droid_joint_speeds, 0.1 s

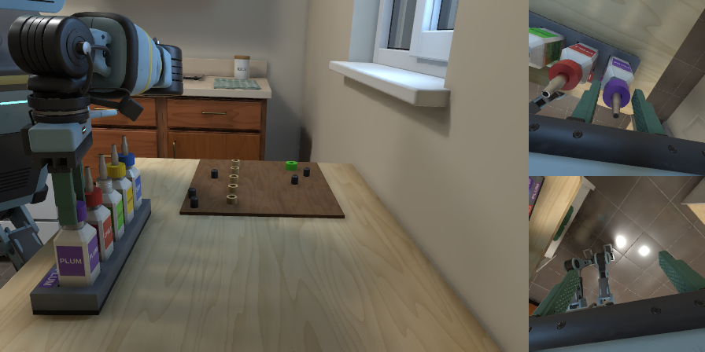R joints 152 62 -78 124 -56 112 -110, 358 -279 1041, 0 0 -100, 0 -100 0, 110. L joints 133 -2 -84 65 95 -99 -64, 554 -57 923, 0 0 -100, 75 -66 0, 44. Torso joints 293. Base. Camera 1062 -317 1153, -56 76 -32, 80 60 4

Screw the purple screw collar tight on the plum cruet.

[0.00, 0.00, 0.00, 0.01, 0.00, -0.01, 0.00, 0.00, 0.03, -0.01, -0.05, -0.05, 0.09, 0.02, 2.15, 0.60, 0.003, 0.000, 0.000, 0.00]
